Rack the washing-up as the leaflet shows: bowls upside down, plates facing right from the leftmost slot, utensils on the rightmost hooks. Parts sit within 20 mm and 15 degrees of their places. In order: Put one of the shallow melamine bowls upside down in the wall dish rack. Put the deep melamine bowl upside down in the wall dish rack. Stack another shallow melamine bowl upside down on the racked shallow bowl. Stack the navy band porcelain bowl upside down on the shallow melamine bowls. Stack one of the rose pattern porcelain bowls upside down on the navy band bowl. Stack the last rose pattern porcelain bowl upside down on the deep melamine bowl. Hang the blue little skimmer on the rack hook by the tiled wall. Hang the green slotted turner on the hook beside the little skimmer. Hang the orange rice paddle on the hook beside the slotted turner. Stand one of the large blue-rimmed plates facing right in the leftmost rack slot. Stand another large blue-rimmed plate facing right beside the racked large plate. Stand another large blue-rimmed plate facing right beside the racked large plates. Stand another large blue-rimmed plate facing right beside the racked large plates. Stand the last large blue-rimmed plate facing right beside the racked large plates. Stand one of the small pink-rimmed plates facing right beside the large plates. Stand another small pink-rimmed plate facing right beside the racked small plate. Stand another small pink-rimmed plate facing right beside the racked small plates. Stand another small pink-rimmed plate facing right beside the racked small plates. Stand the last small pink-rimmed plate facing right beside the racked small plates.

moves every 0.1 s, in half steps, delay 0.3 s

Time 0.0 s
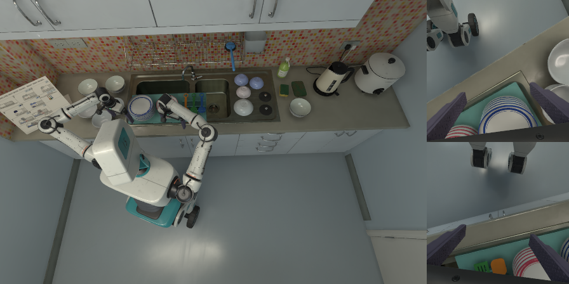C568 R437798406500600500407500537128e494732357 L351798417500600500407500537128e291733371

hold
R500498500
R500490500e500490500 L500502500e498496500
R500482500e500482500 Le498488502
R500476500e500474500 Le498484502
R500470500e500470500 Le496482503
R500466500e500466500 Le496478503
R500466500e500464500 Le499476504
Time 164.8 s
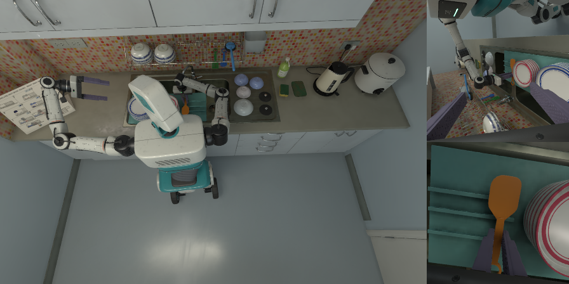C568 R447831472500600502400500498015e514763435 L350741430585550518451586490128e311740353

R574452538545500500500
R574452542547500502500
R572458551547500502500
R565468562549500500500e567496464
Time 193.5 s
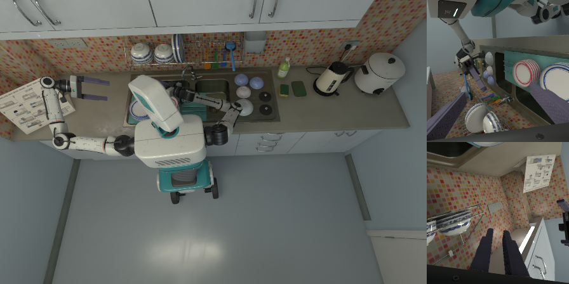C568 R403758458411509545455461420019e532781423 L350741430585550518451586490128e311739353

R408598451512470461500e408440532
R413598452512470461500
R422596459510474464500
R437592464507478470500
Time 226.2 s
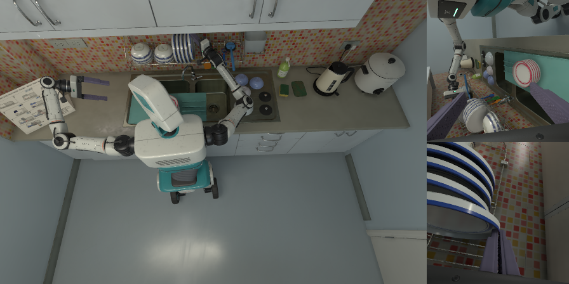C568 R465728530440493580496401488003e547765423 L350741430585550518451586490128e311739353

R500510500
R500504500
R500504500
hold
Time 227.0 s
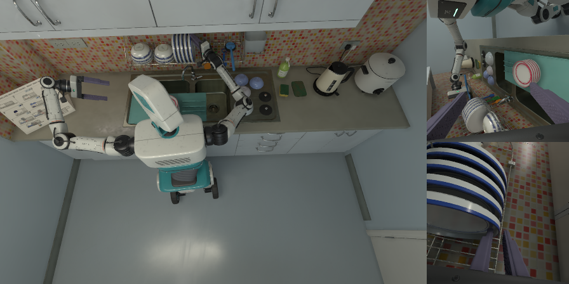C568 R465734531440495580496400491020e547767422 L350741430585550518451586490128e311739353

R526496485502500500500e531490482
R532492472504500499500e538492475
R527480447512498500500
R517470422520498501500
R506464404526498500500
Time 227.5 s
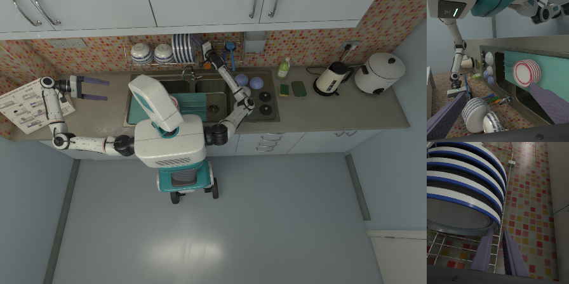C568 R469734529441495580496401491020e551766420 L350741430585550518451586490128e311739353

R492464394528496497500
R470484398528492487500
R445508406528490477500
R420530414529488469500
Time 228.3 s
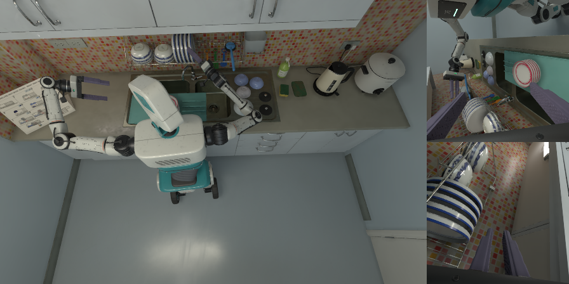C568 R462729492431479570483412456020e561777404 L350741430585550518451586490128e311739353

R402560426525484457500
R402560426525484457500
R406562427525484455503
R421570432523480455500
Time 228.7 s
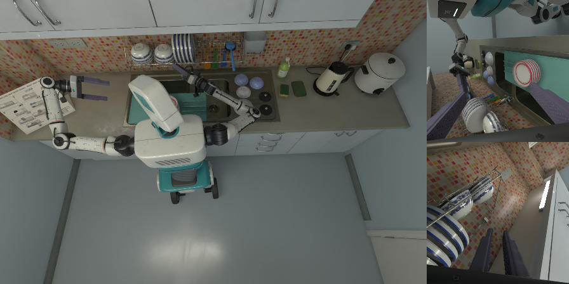C568 R439742475419491558462432437020e559775409 L350741430585550518451586490128e311739353

R439578438520474454500
R462588444516468453500e496424535
R479596449514464453500e503410530
R490600453512464453500e495406529
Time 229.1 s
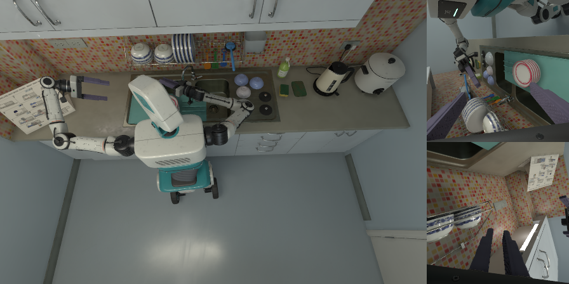C568 R419756459412509547454461421023e550772418 L350741430585550518451586490128e311739353

R494600454512464453500
R497598460511468460500
R501596469508474466500
R504590479504482479500
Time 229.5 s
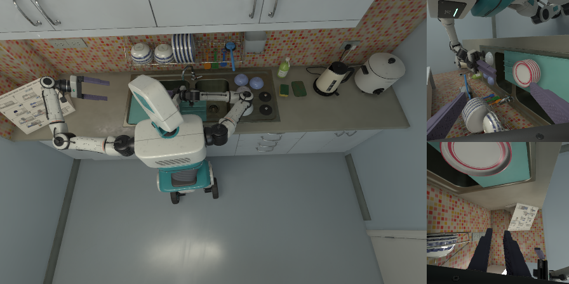C568 R413777447411536527466487407023e548755426 L350741430585550518451586490128e311739353

R506580489502492489500
R505560495
R504538499
R502518500
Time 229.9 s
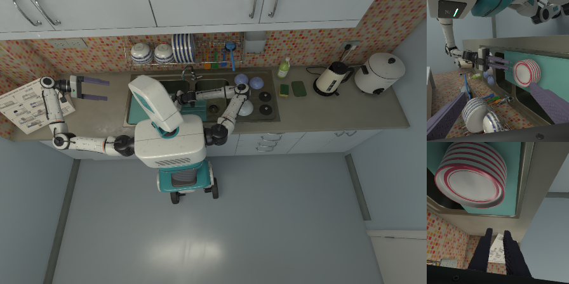C568 R413798440418556513484500401023e542748430 L350741430585550518451586490128e311740353

hold
hold
hold
R496506501
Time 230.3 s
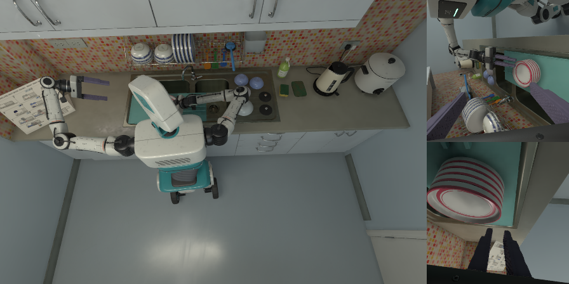C568 R414808440419557513485500401023e542753429 L350741430585550518451586490128e311740353

R492516501
R484528503
R480536503
R484536503
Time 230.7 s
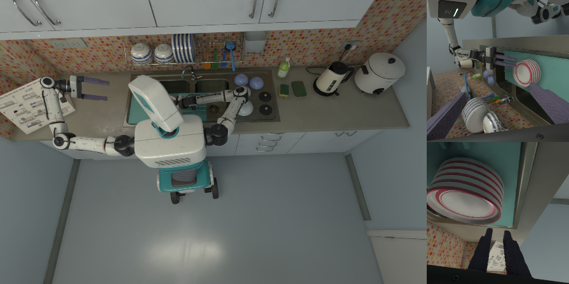C568 R413809440419557513485500401023e541754429 L350741430585550518451586490128e311740353

R490532502
R496522501
R500512500
R500506500
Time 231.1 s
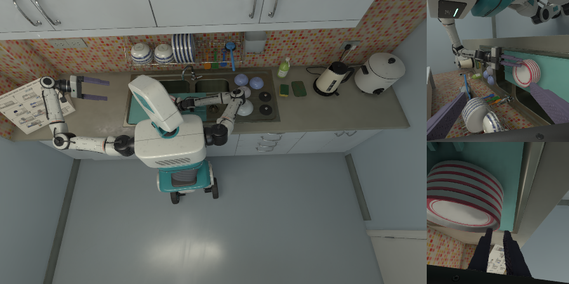C568 R409816440419557512485500401023e537760430 L350741430585550518451586490128e311740353

hold
hold
R500500500500500500477
hold
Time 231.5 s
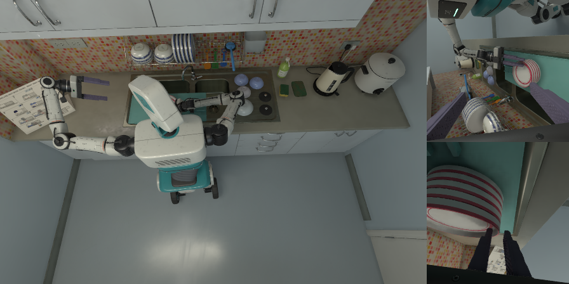C568 R409819440419557513485500401023e537762430 L350741430585550518451586490128e311740353

hold
hold
hold
hold
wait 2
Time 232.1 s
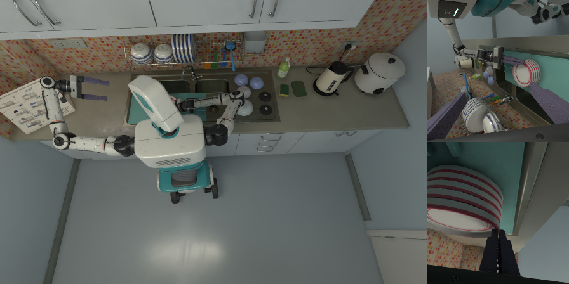C568 R409819440419557512485500401003e537762430 L350741430585550518451586490128e311740353

R500492500
R502480500
R503462504501502504500e509474503
R508444509499504508500e520470499
R518426519497510517500
R525410530494518525500
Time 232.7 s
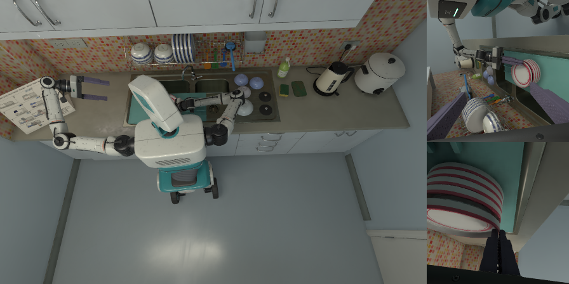C568 R409816440419557513484500401003e537761430 L350741430585550518451586490128e311740353

R535402539492522534500
R540396544490526538500
R543394547491528540500
R545396547493528540500
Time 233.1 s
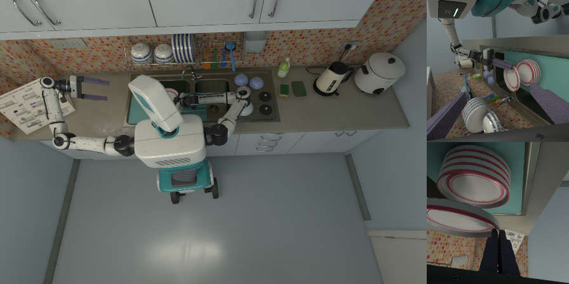C568 R414798446413545520475493404003e545758427 L350741430585550518451587490128e311739353

R549402546491528540500
R553406546487526541500
R556414543480524540500
R559424538476522539500
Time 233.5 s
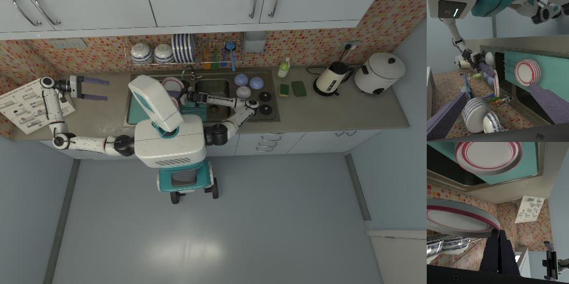C568 R424775456409520536460476412003e557766415 L350741430585550518451587490128e311739353

R563430536474520537500
R567434535472518535500
R567438535472516535500
R567438535472516537500e512510474
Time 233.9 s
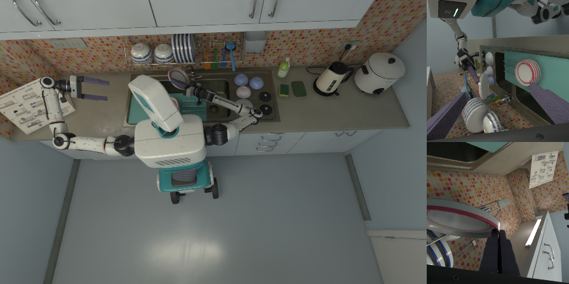C568 R437757465414502550456449426003e562774405 L350741430585550518451587490128e311739353

R567438535472518537500
R567438535472518535500
R567440535470518536500
R567440535470516536500
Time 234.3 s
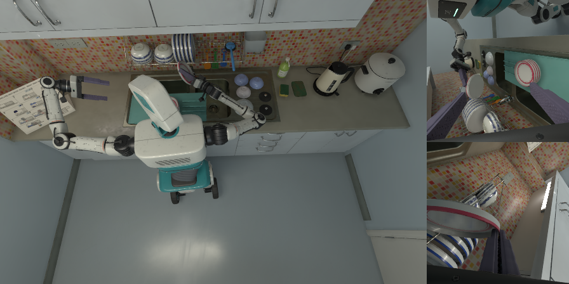C568 R452743473422492562466423447003e566776398 L350741430585550518451587490128e311739353

R562446532473516533500
R555452527478514528500
R540466520485510521500
R522478512490506514500
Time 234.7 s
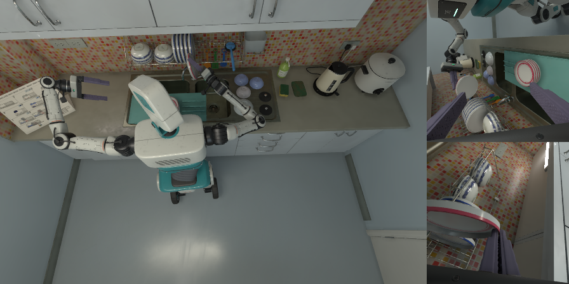C568 R467730480433489573484406471003e566778397 L350741430585550518451586490128e311739353

R509490507
R502496502
hold
hold
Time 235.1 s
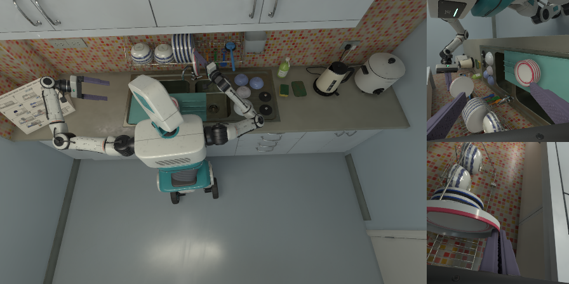C568 R475724484440489579495402482003e564779399 L350741430585550518451586490128e311739353

R499496520496502503500e494492515
R500492547491502506500e489486530
R502486569487500508500e475482545
R502484583485500509500
R501488589485500507500
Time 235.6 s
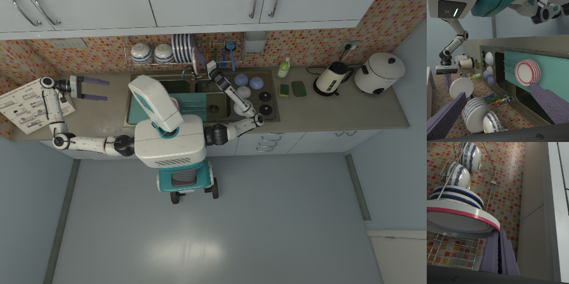C568 R475723488441490580497401485003e564778400 L350741430585550518451586490128e311739353

R499494589485502507500
R496502586487502504500
R496510582486500500500
R497518576484500501500
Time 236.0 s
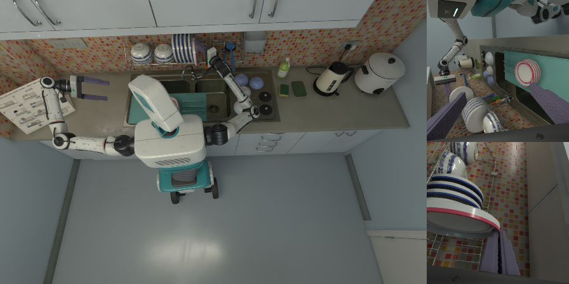C568 R475720506441496580502400496002e557773411 L350741430585550518451586490128e311739353

R498526569484502499500
R498534561480502499500
R499536555478502500500
R501538551478502500500
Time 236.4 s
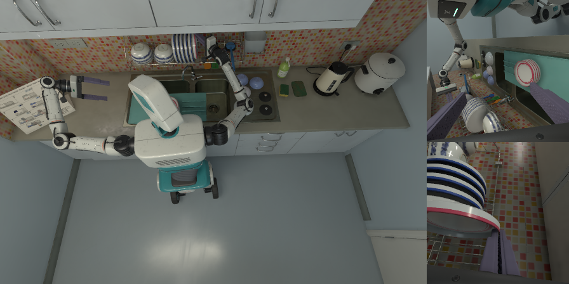C568 R474723524441505580503400508002e549768421 L350741430585550518451586490128e311739353

R501540542478502500500
R503542532476502500500
R504540522476502502500
R503536516480502501500
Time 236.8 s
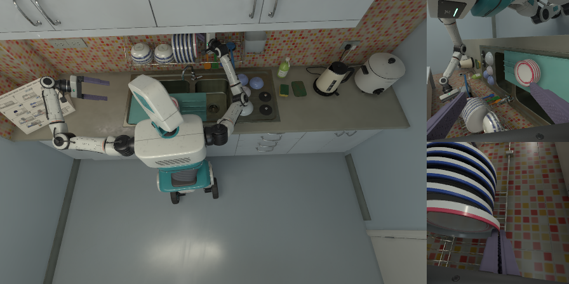C568 R474732536441518579503403525002e541763427 L350741430585550518451586490128e311739353

R502534512484502501500
R499526506492500501500e498496502
R498520502
R500518500
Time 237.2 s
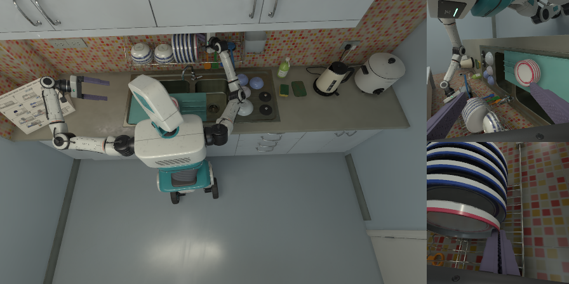C568 R474740541442531575504409541002e537759430 L350741430585550518451586490128e311739353

R498516500498500500500
R498510500
R496510501
R494510499
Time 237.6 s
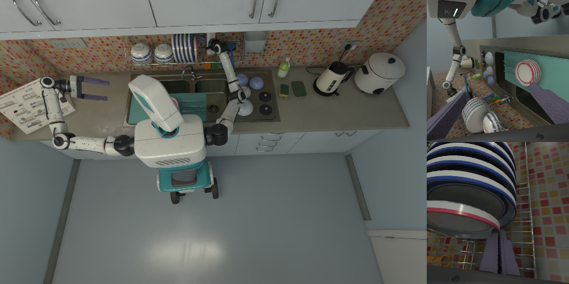C568 R474745541442532575504410542002e537760430 L350741430585550518451586490128e311739353

R492510499
hold
R494510499498500498500
hold
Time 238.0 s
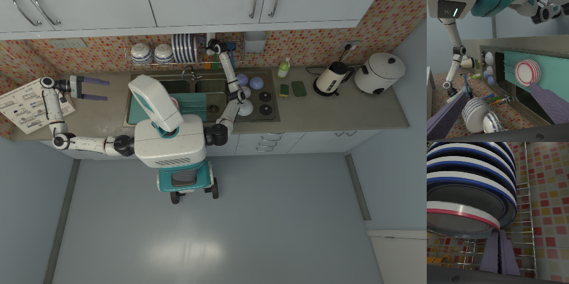C568 R473745542442532575505410542002e536760430 L350741430585550518451586490128e311739353

hold
hold
R498506500
R500502500500500500517
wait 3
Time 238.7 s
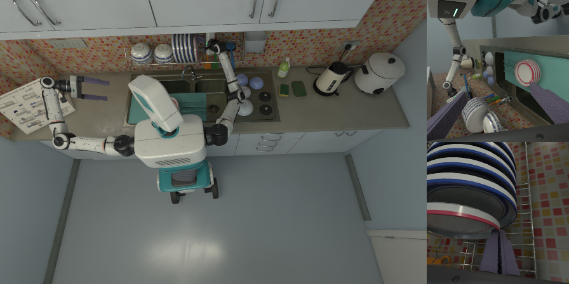C568 R473745542442533575504410543003e536760430 L350741430585550518451586490128e311739352

hold
hold
hold
R508498497
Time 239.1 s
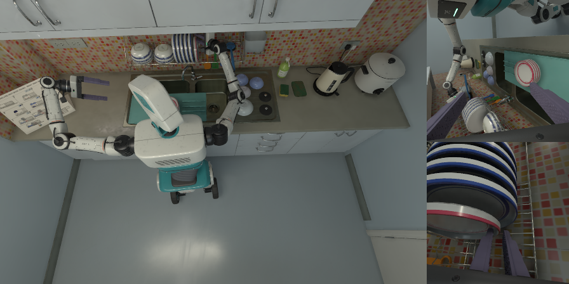C568 R473745542442532575504410542020e536761430 L350741430585550518451586490128e311739352

R517498493
R528492483504500499500
R531482468512500498500
R524464441524498498500
R512450417534498496500
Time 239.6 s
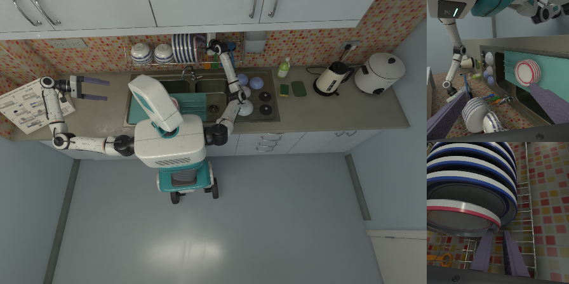C568 R475745540442532575504409542020e537761430 L350741430585550518451586490128e311739353

R503440400542496495500
R494442393543494493500e564524438
R476464399542490485500
R457492406543486476500
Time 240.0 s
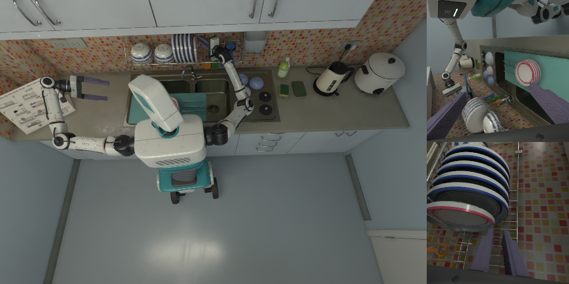C568 R480736525443517580502403522020e549767421 L350741430585550518451587490128e311739353

R435524416539480467500
R418550423537476457500
R412562426537476455500
R412566426535476455500
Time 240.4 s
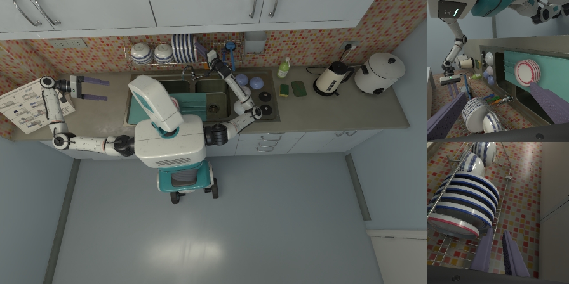C568 R473731503437500578487401489020e560772409 L350741430585550518451586490128e311739353

R412566426535476453500
R412566426535476453500e494492513
R414566425535476453500
R416566427535476453503
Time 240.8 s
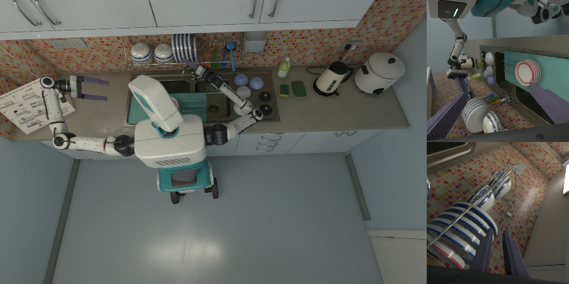C568 R454745487425504566459418459020e562774406 L350741430585550518451586490128e311739353

R420570426533472456500
R427576427529468456500
R435584426523462457500
R443590427519458458500
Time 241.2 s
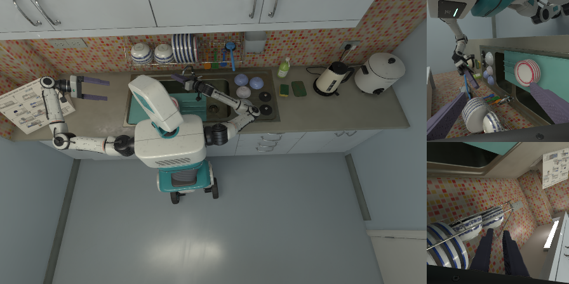C568 R435760470417516554446451432020e558774410 L350741430585550518451586490128e311739353

R449594428517456458500
R451596429515456459500
R459594436512460461500
R470592446511468468500
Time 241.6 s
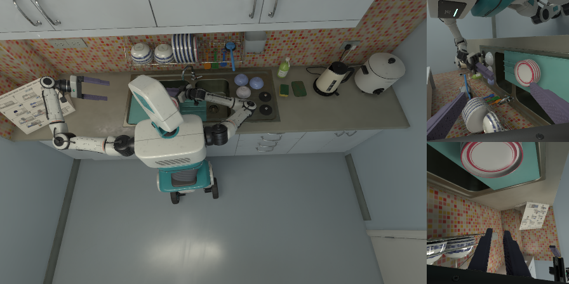C568 R421779454413535533459482411023e553770417 L350741430585550518451586490128e311739353

R486588466507480481500
R499580484503490491500
R505560493e501516492
R504538499
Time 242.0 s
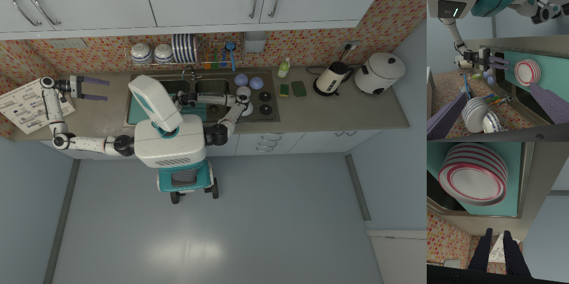C568 R413800441418555514482499402023e544767425 L350741430585550518451586490128e311739353

R502518502
hold
hold
hold
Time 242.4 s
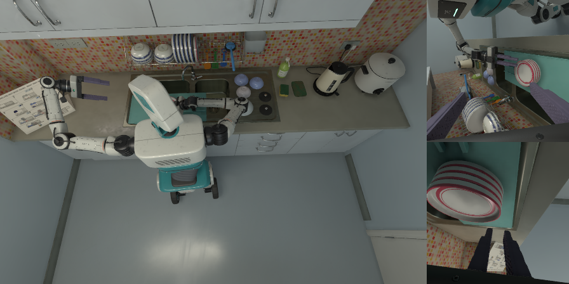C568 R413811440419557512485500401023e543771423 L350741430585550518451586490128e311739353

R496506501
R492516501
R486530502
R480536501
R484536501
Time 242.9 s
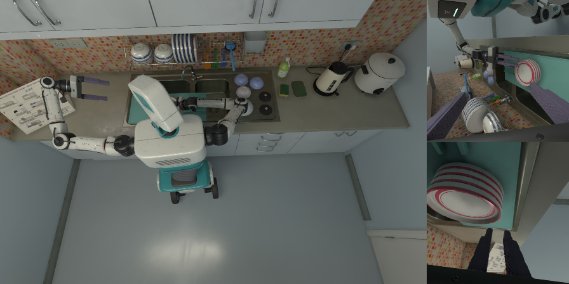C568 R413813440419557512485500401023e543771423 L350741430585550518451586490128e311739353

R490532502
R496522501
R500512502
R500506500
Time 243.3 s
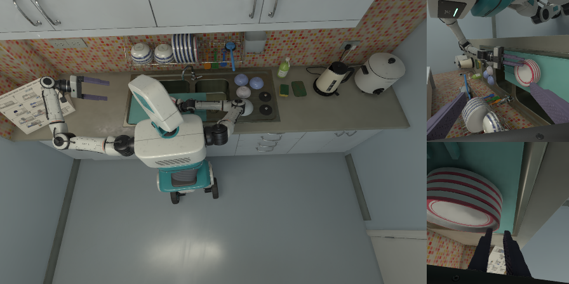C568 R409820440419557512485500401023e539776423 L350741430585550518451586490128e311739353

hold
hold
R500500500500500498477
hold
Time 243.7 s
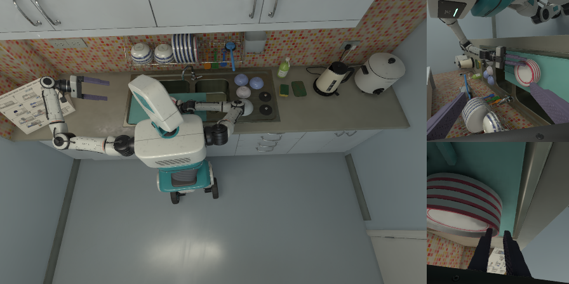C568 R409823440419557512485500401023e538777422 L350741430585550518451586490128e311739353

hold
hold
hold
hold
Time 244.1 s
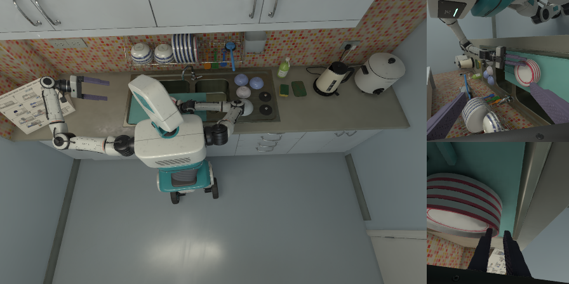C568 R409823440419558512485500401023e538777423 L350741430585550518451586490128e311739353

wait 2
R500492500
R500482502
R503464504501502504500
R507448507499504506500
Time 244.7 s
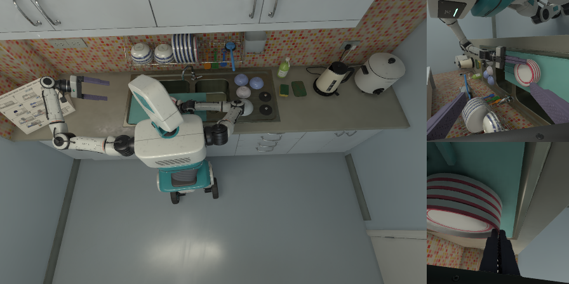C568 R409823440419558512485499401003e538777423 L350741430585550518451586490128e311739353

R517432515498508513500
R524420522497514521500
R532408531495518529500
R537402538492522534500
